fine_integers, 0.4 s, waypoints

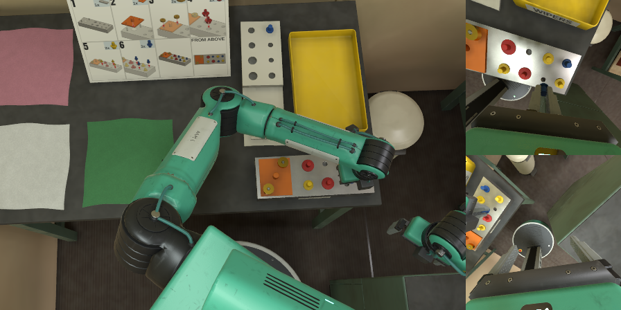R 398 -216 1094, 0 0 -100, 0 -100 0, 110. L 491 -32 962, 0 0 -100, 69 -72 0, 12. Base. Camera 88 72 2221, 21 15 -97, 57 -82 0
39815,-21600,109409,-31409,2,33,11000,49134,-3214,96191,-29154,-11699,62,1155,0,0,0

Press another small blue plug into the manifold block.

39814,-21593,109412,-31414,3,14,11000,49094,-3229,95423,-29151,-11706,54,0,15,14,1
